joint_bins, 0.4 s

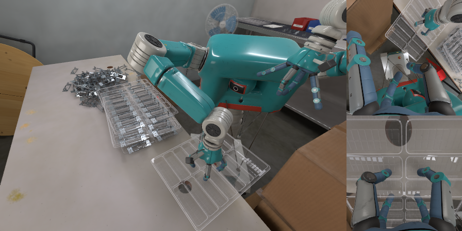R joints 114 54 -107 104 -76 63 69, 490 -173 22, 0 1 -100, -100 4 0, 71, tips 0 -43 123, 44 0 123, 0 41 123, -42 0 123. L joints 127 50 -66 113 -62 83 45, 360 21 280, 11 -24 -96, 62 -74 26, 17, tips 0 16 123, 96 0 109, 0 -15 123, -95 0 110. Torso joints 183. Camera 832 -255 526, -77 -10 -63, -15 99 3

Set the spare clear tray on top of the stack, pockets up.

130 129 129 129 129 130 128 106 128 135 127 116 128 126 128 115 125 141 128 126 128 128 128 128 128 128 128 34 128 128 128 128 128 128 128 128 128 128 128 128 128
